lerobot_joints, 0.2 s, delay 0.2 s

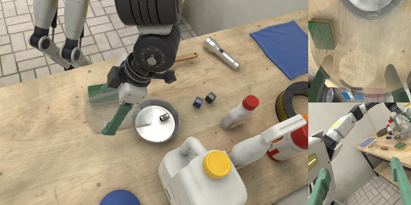R joints 89 36 -40 99 -65 49 -103, 484 -55 311, -41 91 -7, 85 36 -38, 124. L joints 147 63 -127 56 -78 39 24, 589 640 141, 20 -36 -91, 87 48 0, 108. Torso joints 434. Camera 813 796 655, -49 -9 -87, -36 93 10
{"right_j1.pos": 89.1, "right_j2.pos": 35.6, "right_j3.pos": -40.1, "right_j4.pos": 99.1, "right_j5.pos": -65.2, "right_j6.pos": 49.2, "right_j7.pos": -103.3, "right_grip.pos": 100, "left_j1.pos": 147.0, "left_j2.pos": 62.7, "left_j3.pos": -127.0, "left_j4.pos": 56.3, "left_j5.pos": -77.5, "left_j6.pos": 39.2, "left_j7.pos": 23.5, "left_grip.pos": 87, "t1.pos": 433.6}

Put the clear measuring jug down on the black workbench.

{"right_j1.pos": 89.1, "right_j2.pos": 35.7, "right_j3.pos": -40.0, "right_j4.pos": 99.2, "right_j5.pos": -65.2, "right_j6.pos": 49.2, "right_j7.pos": -103.3, "right_grip.pos": 100, "left_j1.pos": 148.3, "left_j2.pos": 53.8, "left_j3.pos": -131.8, "left_j4.pos": 56.3, "left_j5.pos": -81.8, "left_j6.pos": 31.1, "left_j7.pos": 20.3, "left_grip.pos": 79, "t1.pos": 433.6}
